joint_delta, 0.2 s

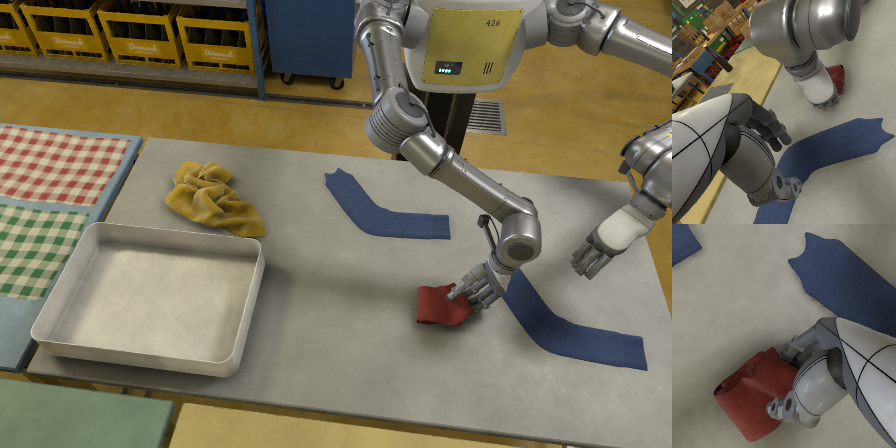R joints 90 19 -101 75 90 -73 -34, 684 -55 41, 24 -73 -64, -19 61 -77, 39, tips 14 22 135, 26 78 136, 7 78 136, -11 80 132. L joints 69 67 -66 109 88 -50 3, 666 204 175, -1 -1 -100, -59 81 0, 44, tips 14 -21 134, 25 -81 135, 7 -81 135, -11 -81 131. Torso joints 717. Base. Camera 1276 -343 1065, -62 1 -79, 0 100 1

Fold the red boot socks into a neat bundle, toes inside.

R500500500500500500500512t499495499i499506499m500506499r500504500 L500500500500500500500501t500500500i500500500m500500500 B500500500
